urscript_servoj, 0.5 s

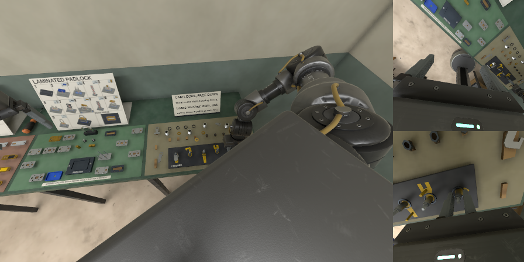R joints 66 64 -122 122 -46 -35 -13, 269 -390 34, 0 0 -100, -49 -87 0, 22. L joints 124 25 -121 96 -72 29 158, 549 228 406, 0 0 -100, 0 -100 0, 110. Torso joints 916. Head -36 58. Camera 107 -41 744, 43 -31 -85, -58 -81 0
servoj([1.1559, 1.1106, -2.1286, 2.1377, -0.7989, -0.6175, -0.2348]) # right
rq_move(205) # right
servoj([2.1613, 0.4312, -2.1084, 1.6765, -1.2494, 0.5006, 2.7518]) # left
rq_move(0) # left
set_torso([0.916])
set_head([-0.6237, 1.0070])

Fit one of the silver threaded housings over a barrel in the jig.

servoj([1.2017, 1.1343, -2.1194, 2.1886, -0.8634, -0.6075, -0.1904]) # right
rq_move(182) # right
servoj([2.1614, 0.4316, -2.1083, 1.6774, -1.2492, 0.5002, 2.7523]) # left
set_head([-0.6222, 1.0068])
